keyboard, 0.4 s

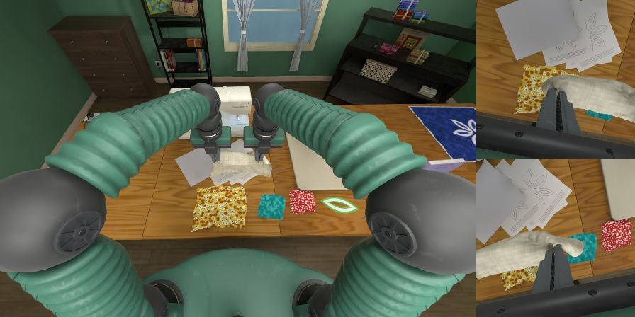R 72 522 374, 0 99 14, 100 0 1, 2. L -75 524 374, 0 99 13, 100 0 0, 4. Base. Head 0 55. Camera 1588, 0 82 57, 100 0 0

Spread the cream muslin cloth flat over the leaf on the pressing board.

L> x1 B 22 -128 0.0
